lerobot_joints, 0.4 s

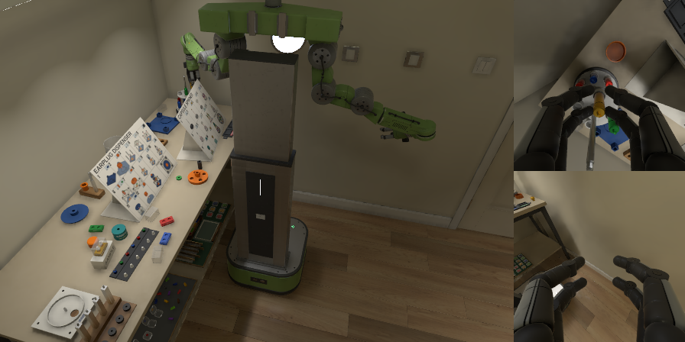R joints 88 7 58 10 103 -143 23, 264 -546 160, 67 51 -54, 60 -80 0, 40, tips 18 -28 147, 18 28 146, -18 28 146, -18 -28 147. L joints 44 32 38 27 41 -120 38, 490 590 190, 0 0 -100, -75 -66 0, 14, tips 18 15 146, 18 -15 147, -18 -16 147, -18 16 147. Torso joints 821. Base. Camera -1335 -311 1150, 74 21 -64, 26 -97 -1
{"right_j1.pos": 88.4, "right_j2.pos": 7.3, "right_j3.pos": 58.5, "right_j4.pos": 10.4, "right_j5.pos": 103.1, "right_j6.pos": -142.7, "right_j7.pos": 23.3, "right_grip.pos": 32, "right_thumb_x.pos": 18.4, "right_thumb_y.pos": -28.1, "right_thumb_z.pos": 146.6, "right_index_x.pos": 18.4, "right_index_y.pos": 28.1, "right_index_z.pos": 146.5, "right_middle_x.pos": -18.4, "right_middle_y.pos": 28.1, "right_middle_z.pos": 146.2, "right_ring_x.pos": -18.4, "right_ring_y.pos": -28.0, "right_ring_z.pos": 146.6, "left_j1.pos": 43.9, "left_j2.pos": 32.1, "left_j3.pos": 37.8, "left_j4.pos": 27.4, "left_j5.pos": 41.1, "left_j6.pos": -120.1, "left_j7.pos": 38.4, "left_grip.pos": 11, "left_thumb_x.pos": 18.4, "left_thumb_y.pos": 15.1, "left_thumb_z.pos": 146.4, "left_index_x.pos": 18.4, "left_index_y.pos": -14.8, "left_index_z.pos": 146.7, "left_middle_x.pos": -18.4, "left_middle_y.pos": -15.8, "left_middle_z.pos": 146.6, "left_ring_x.pos": -18.4, "left_ring_y.pos": 15.7, "left_ring_z.pos": 146.7, "t1.pos": 820.6, "forward.pos": 0.0, "left.pos": 0.0, "turn_left.pos": 0.0}

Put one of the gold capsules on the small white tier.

{"right_j1.pos": 88.4, "right_j2.pos": 7.3, "right_j3.pos": 58.5, "right_j4.pos": 10.3, "right_j5.pos": 103.1, "right_j6.pos": -142.7, "right_j7.pos": 23.3, "right_grip.pos": 32, "right_thumb_x.pos": 18.4, "right_thumb_y.pos": -27.5, "right_thumb_z.pos": 146.9, "right_index_x.pos": 18.4, "right_index_y.pos": 28.6, "right_index_z.pos": 146.4, "right_middle_x.pos": -18.4, "right_middle_y.pos": 28.4, "right_middle_z.pos": 146.2, "right_ring_x.pos": -18.4, "right_ring_y.pos": -28.0, "right_ring_z.pos": 146.0, "left_j1.pos": 44.2, "left_j2.pos": 30.3, "left_j3.pos": 37.8, "left_j4.pos": 28.5, "left_j5.pos": 40.6, "left_j6.pos": -119.4, "left_j7.pos": 36.1, "left_grip.pos": 0, "left_thumb_x.pos": 18.4, "left_thumb_y.pos": 6.5, "left_thumb_z.pos": 146.4, "left_index_x.pos": 18.4, "left_index_y.pos": -6.4, "left_index_z.pos": 145.8, "left_middle_x.pos": -18.4, "left_middle_y.pos": -14.7, "left_middle_z.pos": 146.4, "left_ring_x.pos": -18.4, "left_ring_y.pos": 14.7, "left_ring_z.pos": 146.8, "t1.pos": 820.6, "forward.pos": -0.1, "left.pos": 0.0, "turn_left.pos": 0.0}
